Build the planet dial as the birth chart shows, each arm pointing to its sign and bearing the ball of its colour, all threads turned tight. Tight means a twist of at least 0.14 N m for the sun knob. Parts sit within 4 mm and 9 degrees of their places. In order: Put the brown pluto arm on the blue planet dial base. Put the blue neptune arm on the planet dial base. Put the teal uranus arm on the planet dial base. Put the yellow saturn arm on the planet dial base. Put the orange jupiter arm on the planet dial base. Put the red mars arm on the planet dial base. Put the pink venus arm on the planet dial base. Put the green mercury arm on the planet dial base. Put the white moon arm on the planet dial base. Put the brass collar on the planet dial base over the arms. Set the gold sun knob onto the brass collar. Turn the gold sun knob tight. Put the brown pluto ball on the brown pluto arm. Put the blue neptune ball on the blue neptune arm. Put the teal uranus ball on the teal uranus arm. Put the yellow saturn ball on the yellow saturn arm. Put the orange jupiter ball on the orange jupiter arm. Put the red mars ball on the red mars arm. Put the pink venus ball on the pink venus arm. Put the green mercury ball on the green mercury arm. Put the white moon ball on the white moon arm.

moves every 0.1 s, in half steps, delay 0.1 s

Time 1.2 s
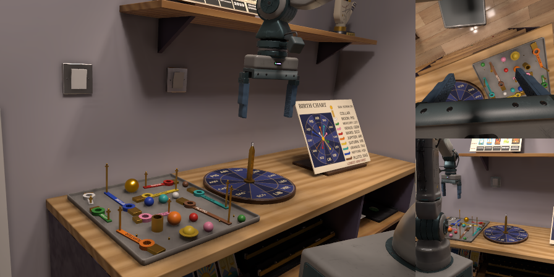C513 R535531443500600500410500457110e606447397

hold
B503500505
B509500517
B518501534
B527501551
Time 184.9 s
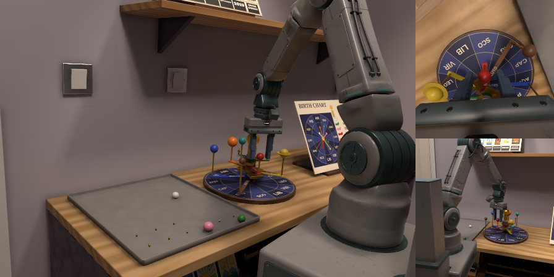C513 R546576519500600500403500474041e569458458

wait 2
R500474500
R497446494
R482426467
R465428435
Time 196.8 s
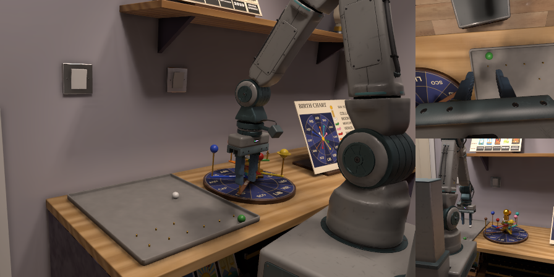C513 R529585467501600500429501430039e567451439

R498568487
R500536496
R498512499500500500500
hold
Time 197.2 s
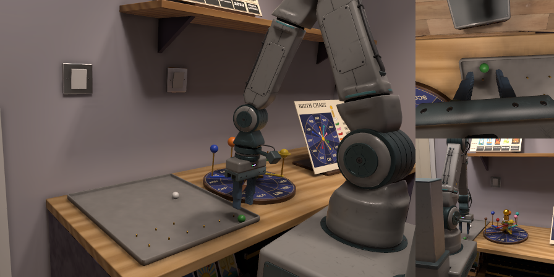C513 R529594465500600500429500429039e560455445

hold
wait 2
R501524503500500500497
R503548504
R503556504
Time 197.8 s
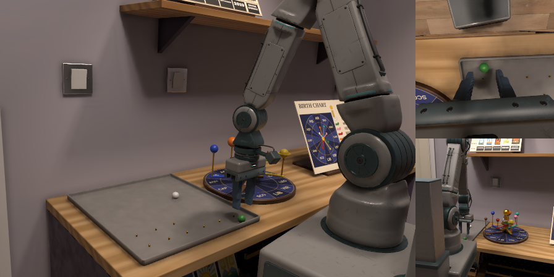C513 R529597465500600500430500429036e556457449

R502544501
R502524501
hold
R500500500
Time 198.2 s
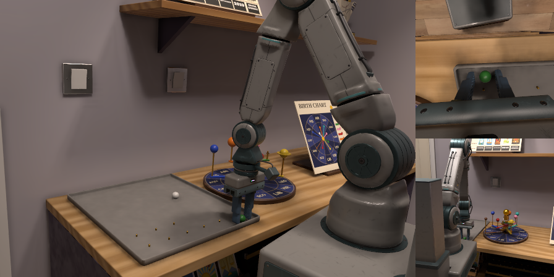C513 R529605466500600500430500429036e551461453

hold
R500500500500500500464
R500500500
hold
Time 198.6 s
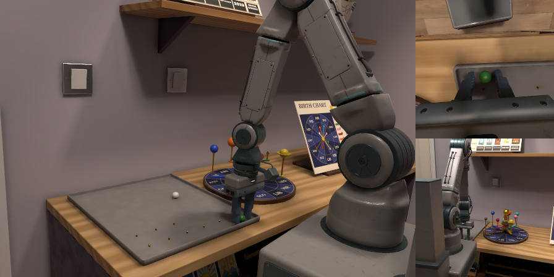C513 R529605466500600500430500429021e551461452

hold
hold
hold
R502474501
R506444501
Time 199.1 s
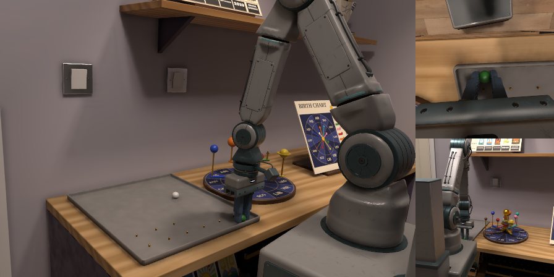C513 R529604465500600500430500429021e552460452

R523412508500498500500
R542398519500496500500
R559400537500494500500
R568414554500492500500
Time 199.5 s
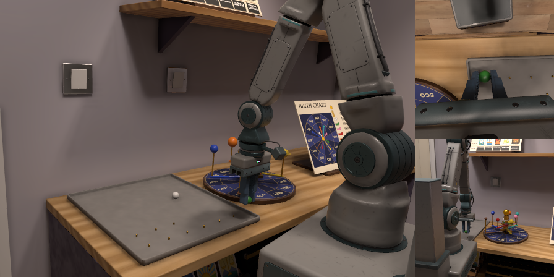C513 R535586469500600500431500428021e572450438

R570430575498492499500
R566444591498492499500
R558458605500492500500
R549468614501492498500
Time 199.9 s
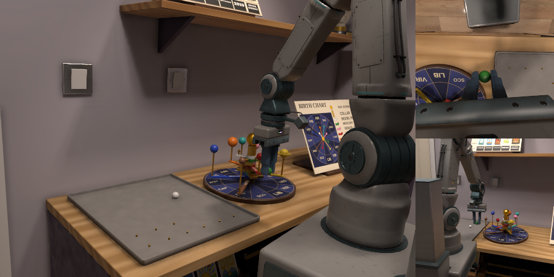C513 R549572485500600499435499424021e579448434

R538478622501492498500
R529484626501492498500
R519490627500492500500e504528584
R512494628502494501500
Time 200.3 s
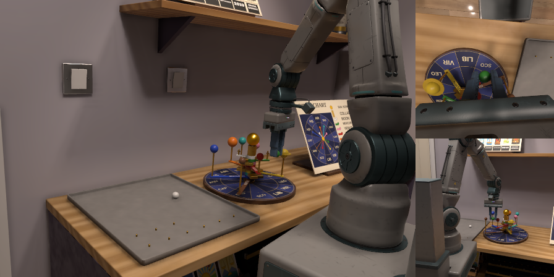C513 R556568510500600499440500420021e579453449

R503500627502494501500
R495504621
R491510598
R492512569
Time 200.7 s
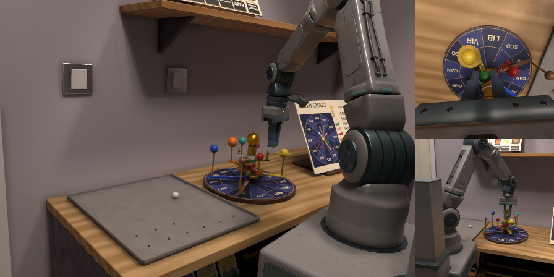C513 R556568536500600499442499418021e578461467

R495510534503498499500
R496504511
hold
hold
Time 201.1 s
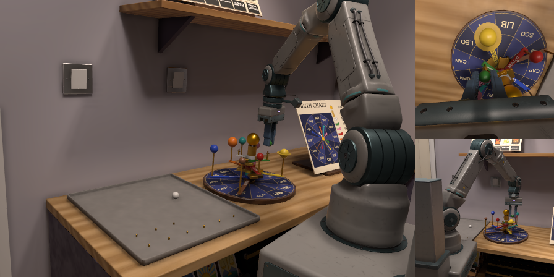C513 R555570542500600500443501418021e577464470

R501514498
R500530500
R500534500
R498526499
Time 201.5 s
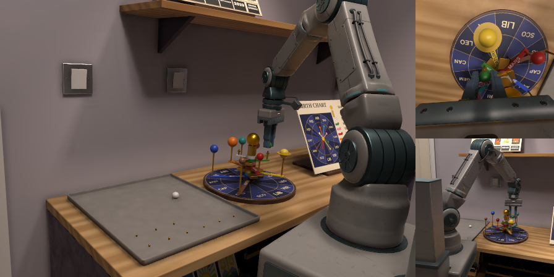C513 R555574542500600500443500418021e577465472

R501514498
hold
hold
hold
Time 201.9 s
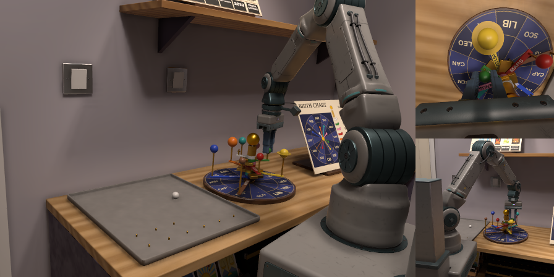C513 R555576542500600500443500418021e577466473

R500500500500500500516
hold
hold
hold
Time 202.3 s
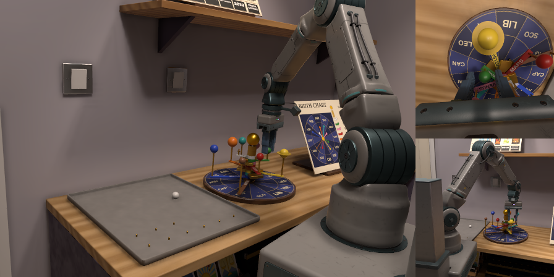C513 R555576542500600500443500418037e577466473

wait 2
R500470500
R500434500
R500396500
R492384493
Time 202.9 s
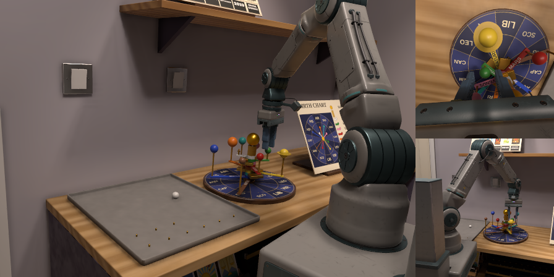C513 R555568542500600501443501418037e578462468

R455408473
R412450449
R385486434
R383504431
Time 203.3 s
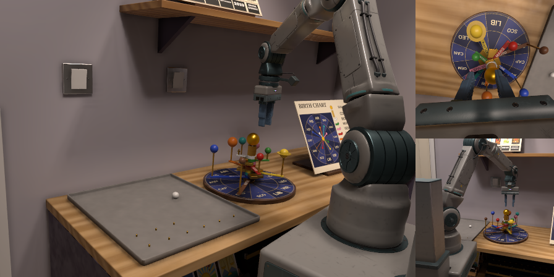C513 R543552535500600501443501418037e574457459

R384516429
R383520431
R385528432
R388536434
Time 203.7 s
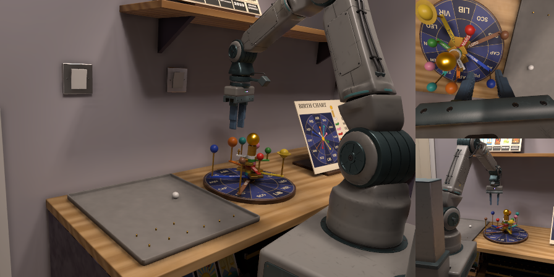C513 R519555520500600501443501418037e566458456

R390548435
R393558436
R399572442
R410586448
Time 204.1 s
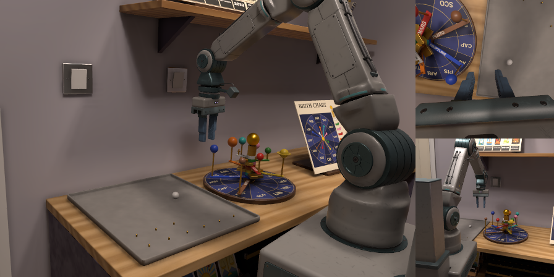C513 R497565507500600500443501418037e553462458

R426602457
R445610467
R467600482
R484576491
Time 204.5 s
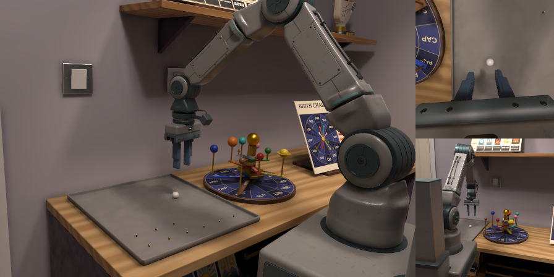C513 R483587498500600500443500418037e540473463

R496542498
hold
R500500500
hold
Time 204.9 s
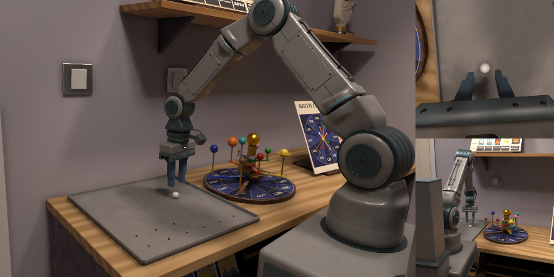C513 R482594498500600500443500418037e538475464

hold
hold
R500524500
R498548499
R498556499
